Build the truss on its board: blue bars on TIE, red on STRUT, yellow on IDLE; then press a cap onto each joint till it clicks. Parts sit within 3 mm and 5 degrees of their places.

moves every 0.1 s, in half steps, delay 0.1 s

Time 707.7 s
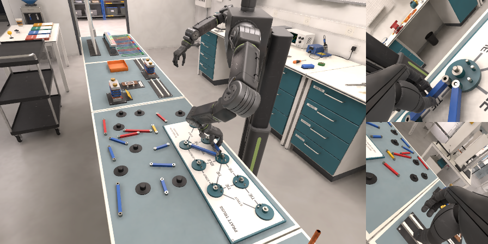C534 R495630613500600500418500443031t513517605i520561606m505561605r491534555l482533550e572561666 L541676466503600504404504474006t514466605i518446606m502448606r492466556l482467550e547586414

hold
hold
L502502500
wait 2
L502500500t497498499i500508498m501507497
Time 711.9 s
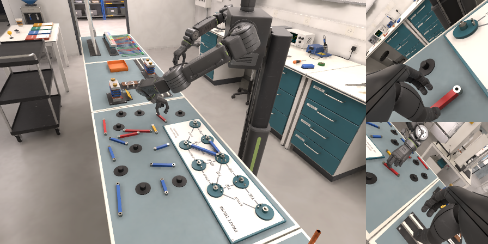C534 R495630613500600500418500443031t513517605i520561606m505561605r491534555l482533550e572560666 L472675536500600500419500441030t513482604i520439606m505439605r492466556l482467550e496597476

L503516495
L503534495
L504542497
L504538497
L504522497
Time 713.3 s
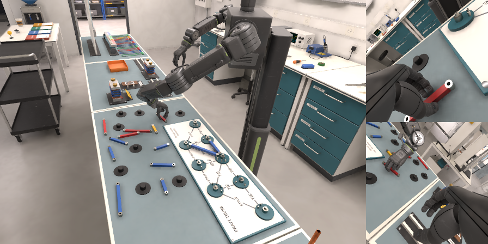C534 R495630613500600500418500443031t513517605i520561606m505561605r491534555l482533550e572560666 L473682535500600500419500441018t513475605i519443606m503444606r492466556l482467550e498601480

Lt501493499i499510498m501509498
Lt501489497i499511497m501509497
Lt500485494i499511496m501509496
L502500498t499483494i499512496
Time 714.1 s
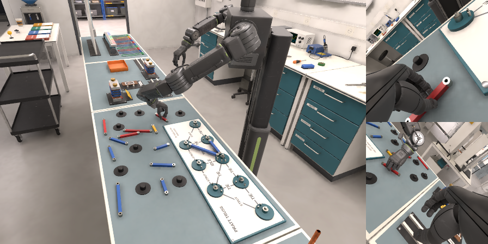C534 R495630613500600500418500443031t513517605i520561606m505561605r491534555l482533550e572560666 L473682535500600500419500441006t514470605i518450606m504451605r492466556l482467550e498601480

L502476498500502500500
L505452493
L514430470500504500500
L530424439500506500500
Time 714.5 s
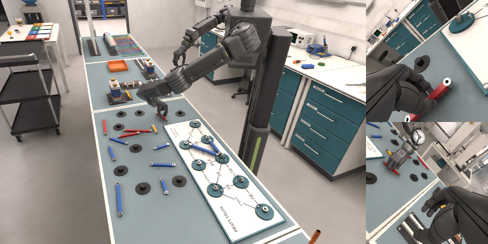C534 R495630613500600500418500443031t513517605i520561606m505561605r491534555l482533550e572560666 L473681536500600500419500441006t513469605i519450606m504450605r492466556l482467550e497599478

L545444407500508500500
L556468387500510500500
L563490374500510500500
L564496372498512500500
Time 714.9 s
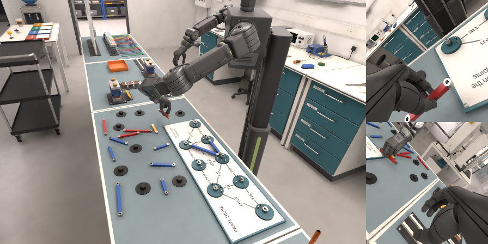C534 R495630613500600499418500443031t513517605i520561606m505561605r491534555l482533550e572560666 L479669523499600500417499445006t513469605i519450606m504450605r492466556l482467550e498593459

L566500369498512498500
L566500369498512498500
L564500370500512498500
L564500370500512500500
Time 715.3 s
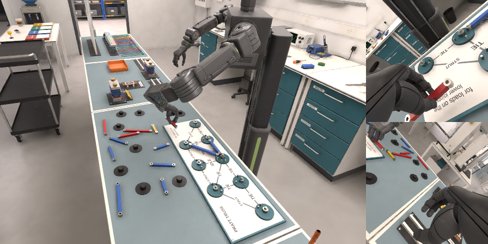C534 R495630613500600500418500443031t513517605i520561606m505561605r491534555l482533550e572560666 L490669501498600499413498451006t513469605i519450606m504450605r492466556l482467550e506589440

L564500370498512500500
L564500372498512500500
L564500372498512500500
L562500372498512500500
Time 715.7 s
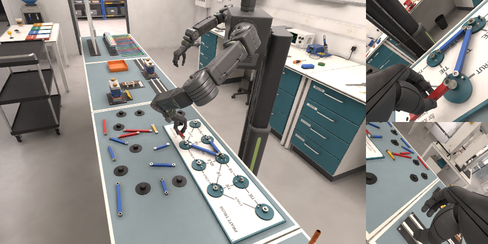C534 R495630613500600500418500443031t513517605i520561606m505561605r491534555l482533550e572560666 L500669478498600499410497457006t513469605i519450606m504450605r492466556l482467550e518583425

L564500372498512500500
L564500372498512500500
L565498373498512500500
L563498374498512500500
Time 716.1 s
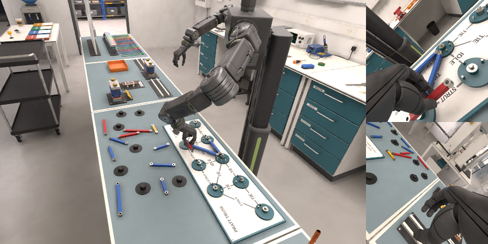C534 R495630613500600500418500443031t513517605i520561606m505561605r491534555l482533550e572560666 L511669456497600499407497464006t513469605i519450606m504450605r492466556l482467550e531576416

L563498374498512500500
L561500376498510500500
L558504385498510500500
L550510400498508500500
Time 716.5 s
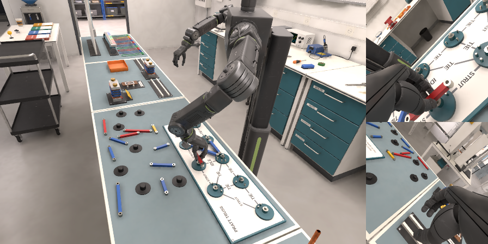C534 R495630613500600500418500443031t513517605i520561606m505561605r491534555l482533550e572561666 L522669434496600499405496470006t513469605i519450606m504450605r492466556l482467550e543569410

L536518430
L522524458
L511520480500502500500
hold
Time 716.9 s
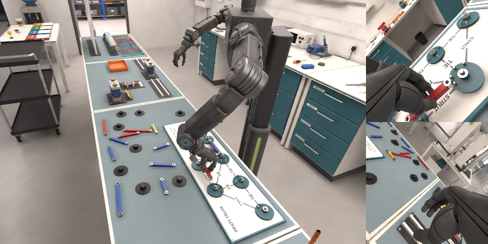C534 R495630613500600500418500443031t513517605i520561606m505561605r491534555l482533550e572561666 L529672420496600498404496473006t513469605i519450606m504450605r492466556l482467550e547566409

hold
hold
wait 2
L501500504
hold
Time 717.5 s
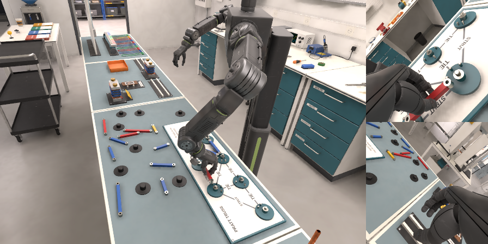C534 R495630613500600500418500443031t513517605i520561606m505561605r491534555l482533550e572561666 L529673419496600498403496474006t513469605i519450606m504450605r492466556l482467550e546567409

hold
L502498502
hold
hold
hold
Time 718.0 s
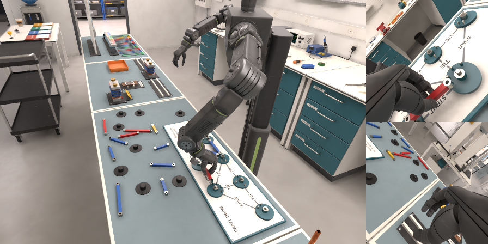C534 R495630613500600500418500443031t513517605i520561606m505561605r491534555l482533550e572561666 L529673420496600498403496474006t513469605i519450606m504450605r492466556l482467550e546567409

L504500499502488500500
L504502497506480499500
L506504497506480499500
L504504497
L504504499
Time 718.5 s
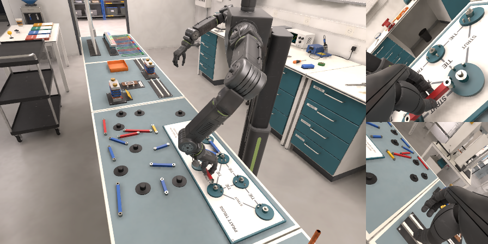C534 R495630613500600500418500443031t513517605i520561606m505561605r491534555l482533550e572561666 L529674419497600500406497466006t513469605i519450606m504450605r492466556l482467550e546567409

L502506502
L502510502
L502514500
L502516500
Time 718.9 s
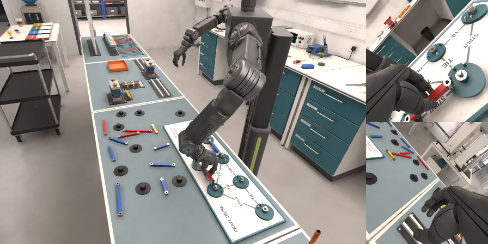C534 R495630613500600500418500443031t513517605i520561606m505561605r491534555l482533550e572561666 L530675419497600501407498464006t513469605i519450606m504450605r492466556l482467550e546568409

L502518500
L502514502
hold
hold
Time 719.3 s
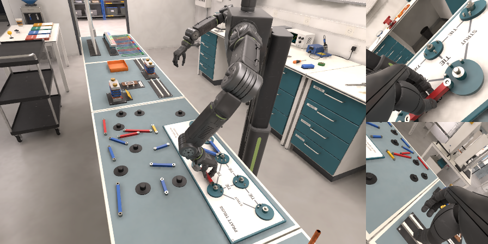C534 R495630613500600500418500443031t513517605i520561606m505561605r491534555l482533550e572561666 L529678419497600501407498464006t513469605i519450606m504450605r492466556l482467550e544570410

L502500502t498495498i499508497m500507497
L500498500t499498499i500503499m500502499
Lt501500500i500499500m500499500
Lt501500500i500498500m500498500
Lt500501500i500498500m500498500
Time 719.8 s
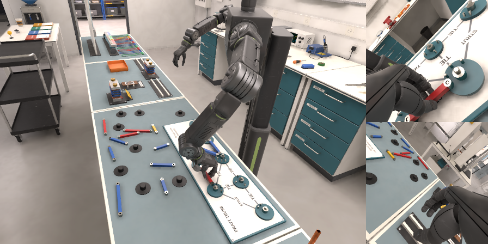C534 R495630613500600500418500443031t513517605i520561606m505561605r491534555l482533550e572561666 L530678419497600501407498464008t512471605i519450606m504450605r492466556l482467550e544570410

L502494500t500502500i500498500m500498500
L500478502500498500500t500506500i500495500m500494500
L496462503500494500500t500511500i500490500m501489500
L481454509500480500500i501493500m501492500
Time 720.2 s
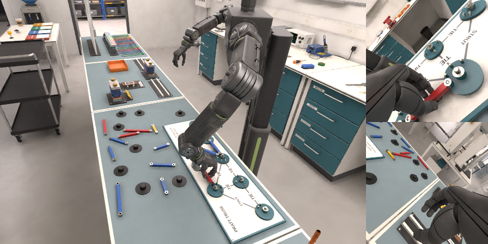C534 R495630613500600500418500443031t513517605i520561606m505561605r491534555l482533550e572561666 L529677419497600501407497464014t513473605i519446606m504446605r492466556l482467550e545569410

L464458515500468500500t500506499m501497500
L448470520500458500500
L440484521500454500500m501501500
L438494521500452500500
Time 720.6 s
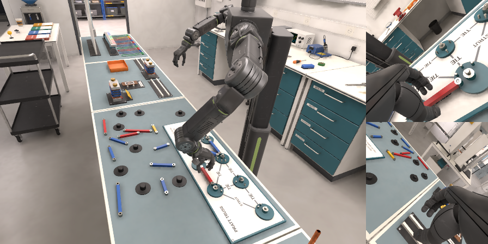C534 R495630613500600500418500443031t513517605i520561606m505561605r491534555l482533550e572561666 L524670421497600500413497450030t513482605i520439606m505439605r492466556l482467550e547566409

L439498523500452500500
L441498523500452500500
L442498520500454500500e477508507
L444498520500454500500
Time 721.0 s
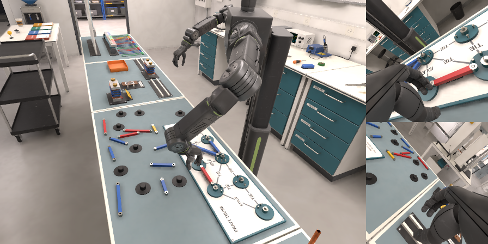C534 R495630613500600500418500443031t513517605i520561606m505561605r491534555l482533550e572561666 L514669425497600499429498430030t513482604i520439606m505439605r492466556l482467550e543569410

L444498520500454502500
L446498520500452502500
L446498520500452502500
L448500520500454500500
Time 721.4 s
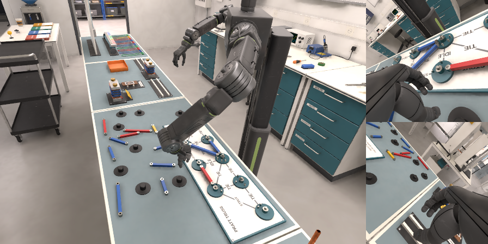C534 R495630613500600500418500443031t513517605i520561606m505561605r491534555l482533550e572561666 L503669428498600498454498411030t513482604i520439606m505439605r492466556l482467550e540570411

L450500517502454500500
L450498517502454500500
L448498520500452502500
L450498519500452502500
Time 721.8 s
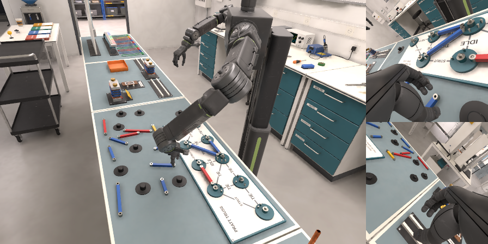C534 R495630613500600500418500443031t513517605i520561606m505561605r491534555l482533550e572561666 L494669432499600499481498402030t513482604i520439606m505439605r492466556l482467550e538572412

L450498519500452502500
L452498517500454500500
L450498517500454500500
L452500517500454500500
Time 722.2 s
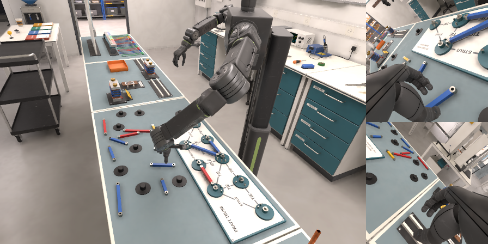C534 R495630613500600500418500443031t513517605i520561606m505561605r491534555l482533550e572561666 L485669435499600498509498400030t513482604i520439606m505439605r492466556l482467550e536573413

L452498519500452502500
L452498519500452502500
L452498517500452502500
L450498517500454502500
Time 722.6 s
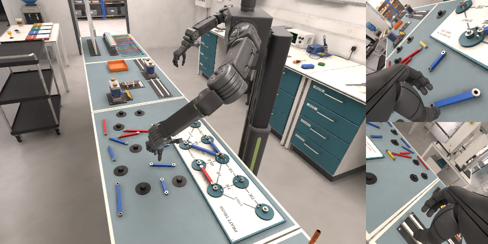C534 R495630613500600500418500443031t513517605i520561606m505561605r491534555l482533550e572561666 L476669438500600498537498407030t513482604i520439606m505439605r492466556l482467550e535573413

L450498519502454502500
L450498519502454502500
L452498517500452500500
L452498517500452500500
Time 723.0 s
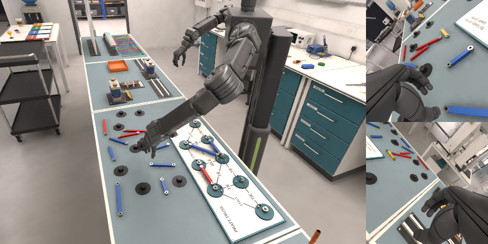C534 R495630613500600500418500443031t513517605i520561606m505561605r491534555l482533550e572561666 L467669441500600499561499421030t513482604i520439606m505439605r492466556l482467550e532574415

L450498519500454500500e460486516
L450498519500454502500e449478522
L449498522500454502500
L448498520500452502500
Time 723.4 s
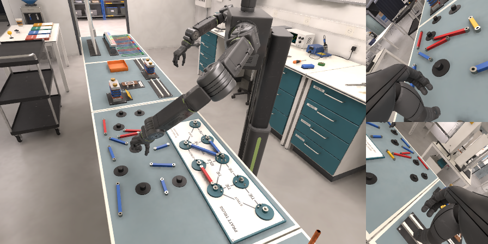C534 R495630613500600500418500443031t513517605i520561606m505561605r491534555l482533550e572561666 L459669444501600499579499439030t513482604i520439606m505439605r492466556l482467550e526573417

L448498518500454502500
L451496513500456502500
L455496511498460500500
L459498512498460498500
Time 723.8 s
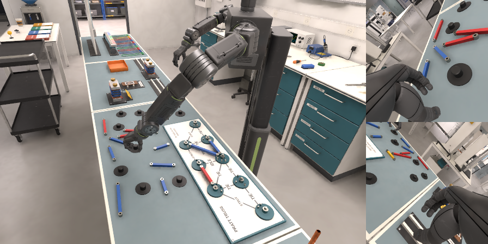C534 R495630613500600500418500443031t513517605i520561606m505561605r491534555l482533550e572560666 L450669448500600500593500462030t513482604i520439606m505439605r492466556l482467550e512565425

L456500514498458498500
L452500517500454500500
L446500520500452500500
L445500522500452500500e461516550
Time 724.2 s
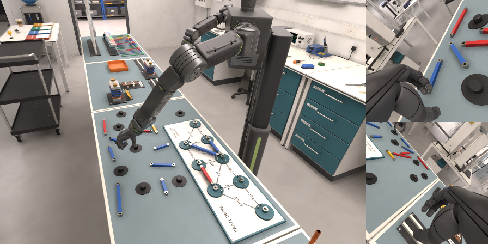C534 R495630613500600500418500443031t513517605i520561606m505561605r491534555l482533550e572560666 L440669450500600499599500490030t513482604i520439606m505439605r492466556l482467550e504564432

L441498523500452500500e463522552
L441500523500452502500e469530551
L438500521500452502500e468536557
L442508520500454502500e474546558
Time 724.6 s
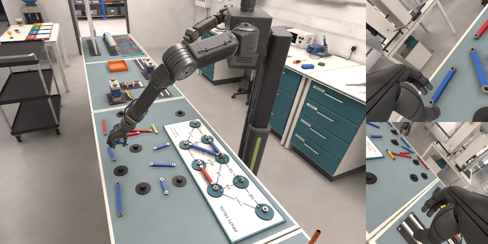C534 R495630613500600500418500443031t513517605i520561606m505561605r491534555l482533550e572560666 L430669454500600500598500518030t513482604i520439606m505439605r492466556l482467550e498567441

L448516520500460500500e480554559
L462524516500468500500e486558555
L477530509500478502500e494554543
L490526503500486502500e500544528
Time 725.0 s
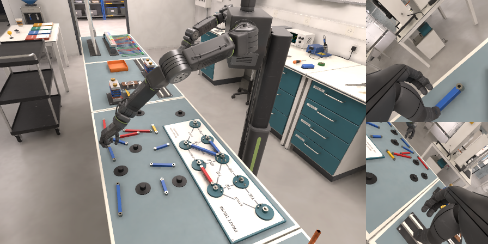C534 R495630613500600500418500443031t513517605i520561606m505561605r491534555l482533550e572560666 L420671457501600500591500542030t513482604i520439606m505439605r492466556l482467550e494575451

Le500526516
hold
hold
hold
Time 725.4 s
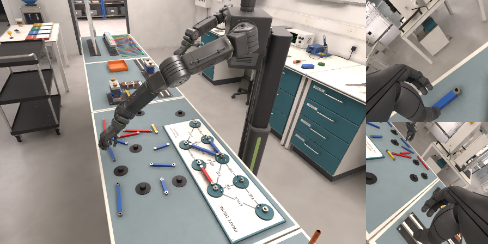C534 R495630613500600500418500443031t513517605i520561606m505561605r491534555l482533550e572560666 L419675458500600500588500547030t513482604i520439606m505439605r492466556l482467550e494580454

hold
hold
L504498497
hold
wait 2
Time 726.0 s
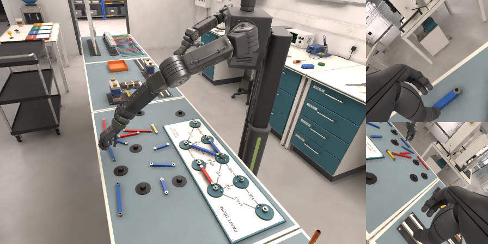C534 R495630613500600500418500443031t513517605i520561606m505561605r491534555l482533550e572560666 L419675458500600500588500547030t513482604i520439606m505439605r492466556l482467550e494580454

L502518500500502500500
L504536499e509544519
L504544499e512554525
L504538499e511548523
L502524498
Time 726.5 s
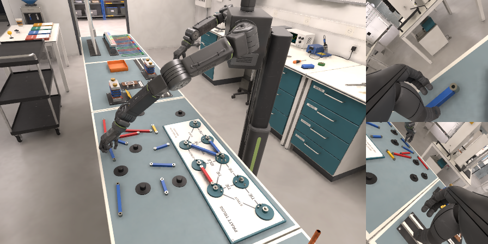C534 R495630613500600500418500443031t513517605i520561606m505561605r491534555l482533550e572560666 L419679458500600500589500546030t513482604i520439606m505439605r492466556l482467550e495586456

hold
L504502499
hold
hold
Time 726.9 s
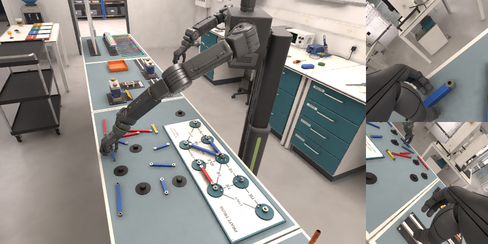C534 R495630613500600500418500443031t513517605i520561606m505561605r491534555l482533550e572560666 L419683457500600500589500546030t513482604i520439606m505439605r492466556l482467550e496589458

Lt500494501i498505500m498506500
Lt501487500i499506501m498507500
Lt501486500i498505501m498508500
Lt501484498i499506500m499508499
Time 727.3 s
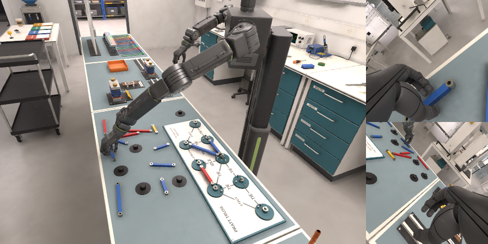C534 R495630613500600500418500443031t513517605i520561606m505561605r491534555l482533550e572560666 L419683457500600500589500546022t513478605i519442606m504444606r492466556l482467550e496589458

Lt501490498i499508499m500509498
Lt501491498m500509497
Lt500489497m501510496
Lt500485494
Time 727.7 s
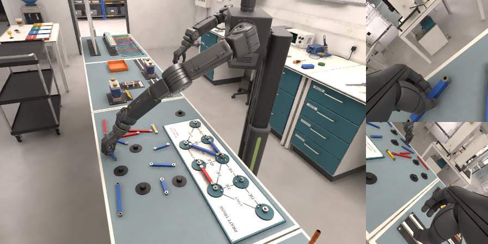C534 R495630613500600500418500443031t513517605i520561606m505561605r491534555l482533550e572560666 L419682457500600500589500546008t515468605i518446607m503450605r492466556l482467550e496589458

Lt499484494
Lt498484494
Lt497483493
hold
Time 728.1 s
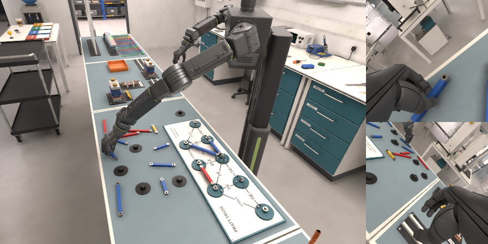C534 R495630613500600500418500443031t513517605i520561606m505561605r491534555l482533550e572560666 L419682457500600500589500546006t515467605i518446607m503450605r492466556l482467550e496589458

hold
L504478497
L508454497500502500500
L531428491500504500500
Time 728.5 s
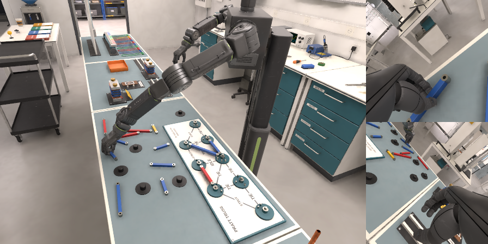C534 R495630613500600500418500443031t513517605i520561606m505561605r491534555l482533550e572560666 L419682458500600500589500546007t514467605i518445607m503449606r492466556l482467550e496589458

L563422489500506500500t496494498
L600440481500508500500t495492496
L626466480502508500500t495489495
L638488476502508500500t496485493
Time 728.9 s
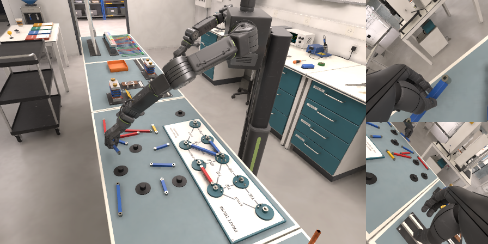C534 R495630613500600499418500443031t513517605i520561606m505561605r491534555l482533550e572560666 L427670456499600499590501544007t513468605i518446607m503450606r492466556l482467550e500576442

L642498477502510500500t498481491i500504499
L642500476502510498500t499478489
L640500478500510498500
L642500476500510498500
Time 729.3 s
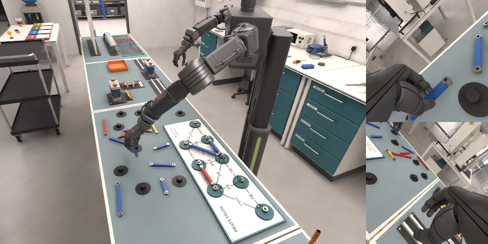C534 R495630613500600500418500443031t513517605i520561606m505561605r491534555l482533550e572560666 L451669452499600500592501539006t511466603i518446607m503447606r492466556l482467550e514573425

L642500476500510500500
L644502475502510500500
L642502476502510500500
L642500477502510500500
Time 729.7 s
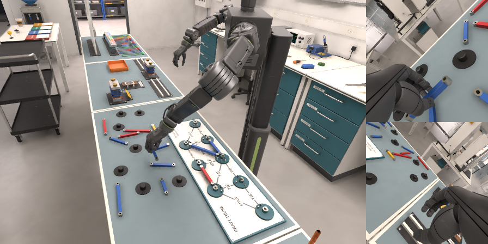C534 R495630613500600500418500443031t513517605i520561606m505561605r491534555l482533550e572560666 L475669448499600500594501533006t511464602i518445607m503446607r492466556l482467550e531571415

L640500478500510500500
L640500478500510500500
L640500476500510498500
L640500476500510498500
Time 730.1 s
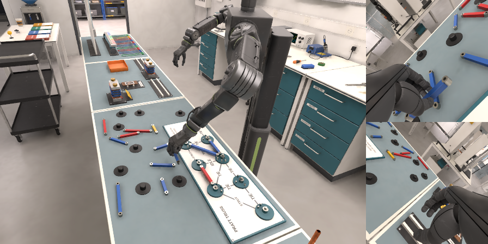C534 R495630613500600500418500443031t513517605i520561606m505561605r491534555l482533550e572561666 L496669445499600500596501528006t511464602i518445607m503445607r492466556l482467550e546567409

L640500476500510500500
L640500478500510500500
Re498500500 L638500478502510500500e524474497
L638500478502510500500
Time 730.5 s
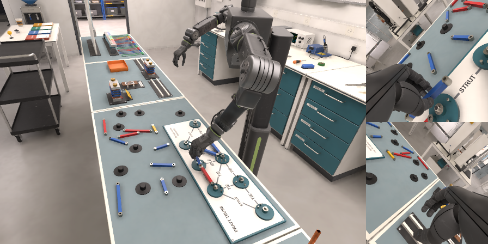C534 R495630613500600500418500443031t513517605i520561606m505561605r491534555l482533550e572561666 L520669440499600499597502522006t511464602i518445607m503445607r492466556l482467550e556562407

L638502478502508500500
L626506478500508500500
L611510482
L577520487500506498500
